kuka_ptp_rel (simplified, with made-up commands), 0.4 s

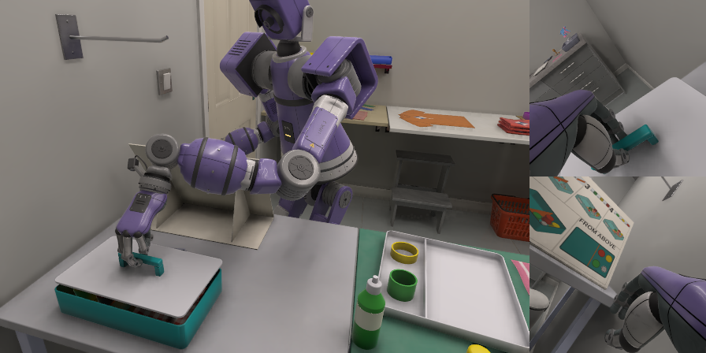R joints -24 12 27 105 -58 41 74, 280 -304 813, 61 22 -76, 72 26 65, 22, tips 15 28 124, 23 66 125, 6 66 125, -10 40 66. L joints 69 23 -45 81 14 -92 66, 617 195 940, -1 0 -100, -82 -57 0, 11, tips 15 -33 124, 23 -58 125, 7 -59 125, -10 -42 56. Torso joints 482. Base. Camera 783 827 1388, -56 -72 -40, -79 61 2

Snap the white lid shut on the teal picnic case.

L: PTP_REL {A1 -0.37, A2 -0.05, A3 -0.28, A4 -1.07, A5 -1.49, A6 1.17, A7 0.99}
L: GRIP(0.0)
